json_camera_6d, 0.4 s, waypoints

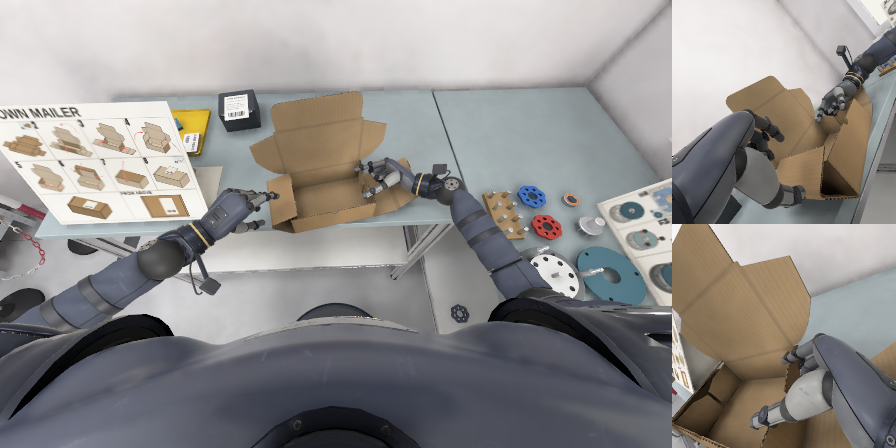R 78 -121 655, -92 31 22, -22 -91 36, 53, tips 26 -1 126, 19 89 128, 6 45 65, -10 42 57, -22 42 52. L -161 -33 549, 45 -14 88, -54 75 39, 43, tips 15 -7 125, 15 -87 125, 6 -43 74, -10 -40 66, -21 -39 59. Base. Head -2 64. Camera 1450, 0 -44 -90
{"right": {"position": [0.078, -0.121, 0.655], "rotation": [-0.307, -0.283, -0.909, -0.224, -0.907, 0.358], "gripper": 0.053, "thumb": [0.026, -0.001, 0.126], "index": [0.019, 0.089, 0.128], "middle": [0.006, 0.045, 0.065], "ring": [-0.010, 0.042, 0.057], "little": [-0.022, 0.042, 0.052]}, "left": {"position": [-0.161, -0.033, 0.549], "rotation": [0.715, 0.649, -0.259, -0.536, 0.747, 0.394], "gripper": 0.043, "thumb": [0.015, -0.007, 0.125], "index": [0.015, -0.087, 0.125], "middle": [0.006, -0.043, 0.074], "ring": [-0.010, -0.040, 0.066], "little": [-0.021, -0.039, 0.059]}, "base": [0.000, 0.000, 0.000], "head": [-0.042, 1.118]}

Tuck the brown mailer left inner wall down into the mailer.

{"right": {"position": [0.076, -0.115, 0.667], "rotation": [-0.315, -0.293, -0.903, -0.225, -0.901, 0.371], "gripper": 0.053, "thumb": [0.015, 0.000, 0.126], "index": [0.015, 0.092, 0.127], "middle": [0.007, 0.044, 0.065], "ring": [-0.010, 0.042, 0.057], "little": [-0.022, 0.042, 0.052]}, "left": {"position": [-0.192, -0.009, 0.557], "rotation": [0.668, 0.723, -0.176, -0.473, 0.596, 0.649], "gripper": 0.043, "thumb": [0.015, -0.007, 0.125], "index": [0.015, -0.087, 0.125], "middle": [0.006, -0.043, 0.073], "ring": [-0.010, -0.040, 0.067], "little": [-0.021, -0.040, 0.059]}, "base": [0.000, 0.000, 0.000], "head": [-0.042, 1.118]}
